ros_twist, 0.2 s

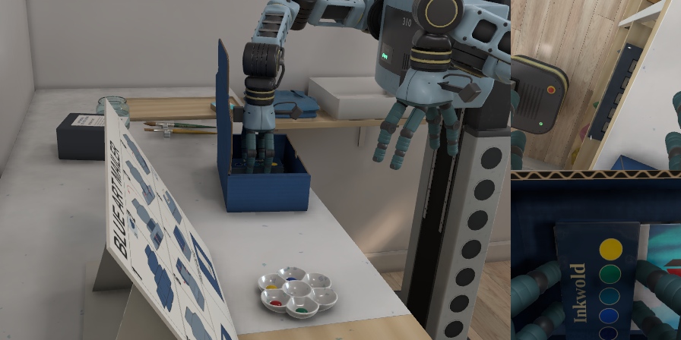R 475 113 34, 1 0 -100, 10 100 0, 49, tips 19 -31 130, 19 34 131, -19 34 131, -19 -31 131. L 295 440 178, -1 3 -100, 94 34 0, 112, tips 18 66 131, 19 -66 131, -19 -66 131, -19 67 131. Base. Camera 766 1213 486, -24 -89 -38, -97 24 5

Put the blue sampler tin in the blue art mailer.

right_twist: {linear: {x: -0.002, y: -0.006, z: 0.000}, angular: {x: 0.00, y: 0.00, z: 0.00}}
right_gripper: {position: 0.034}
right_thumb: {thumb_x: 0.000, thumb_y: 0.000, thumb_z: 0.000}
right_index: {index_x: 0.000, index_y: 0.000, index_z: 0.000}
right_middle: {middle_x: 0.000, middle_y: 0.000, middle_z: 0.000}
right_ring: {ring_x: 0.000, ring_y: 0.000, ring_z: 0.000}
left_twist: {linear: {x: 0.000, y: 0.000, z: 0.000}, angular: {x: 0.00, y: 0.00, z: 0.00}}
left_gripper: {position: 0.112}
left_thumb: {thumb_x: 0.000, thumb_y: 0.000, thumb_z: 0.000}
left_index: {index_x: 0.000, index_y: 0.000, index_z: 0.000}
left_middle: {middle_x: 0.000, middle_y: 0.000, middle_z: 0.000}
left_ring: {ring_x: 0.000, ring_y: 0.000, ring_z: 0.000}
cmd_vel: {linear: {x: 0.000, y: 0.000}, angular: {z: 0.00}}
